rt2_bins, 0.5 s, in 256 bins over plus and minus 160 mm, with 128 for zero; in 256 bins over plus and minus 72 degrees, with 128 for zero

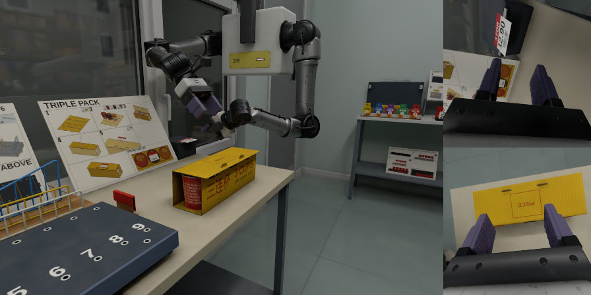R 591 134 238, -1 68 -73, 100 2 0, 72. L 369 -24 112, -1 -82 -57, -6 57 -82, 44. Base. Camera 1228 600 321, -81 -53 -24, -55 84 0

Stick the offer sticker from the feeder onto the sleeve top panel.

0 128 128 128 128 128 128 58 127 96 120 128 124 126 135 128 128 128
